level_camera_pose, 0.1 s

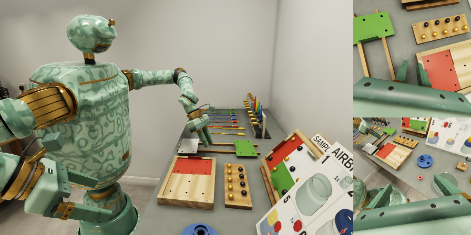R -185 275 336, 63 67 40, 53 1 -85, 110. L 112 391 788, 36 88 -30, -64 -1 -77, 25. Base. Camera 474, -2 32 95, 100 7 0
R454569334563567540553501415110 L528598447536588470436499423025 B500500500

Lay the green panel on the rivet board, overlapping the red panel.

L539598453525587456414499449025
